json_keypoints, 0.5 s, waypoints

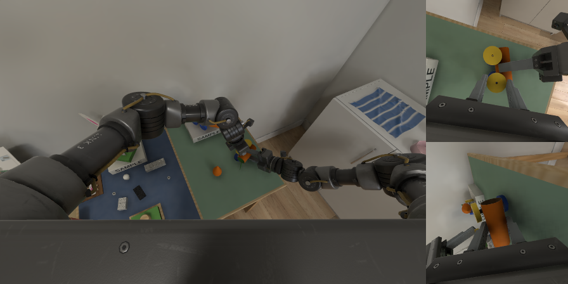R 498 -174 42, 59 68 -43, -28 -33 -90, 40. L 498 -128 93, 14 -30 -94, -88 -47 2, 41. Base. Head 0 58. Camera 119 -1 769, 52 0 -85, 0 -100 0
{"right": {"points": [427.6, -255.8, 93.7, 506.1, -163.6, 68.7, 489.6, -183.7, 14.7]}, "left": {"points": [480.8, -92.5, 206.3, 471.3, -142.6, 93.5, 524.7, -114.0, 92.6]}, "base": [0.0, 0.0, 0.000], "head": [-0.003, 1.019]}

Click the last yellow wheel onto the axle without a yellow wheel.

{"right": {"points": [427.3, -256.0, 93.6, 506.1, -164.3, 68.7, 489.8, -183.3, 15.7]}, "left": {"points": [481.0, -92.5, 197.1, 475.2, -140.7, 84.3, 521.2, -116.0, 83.5]}}
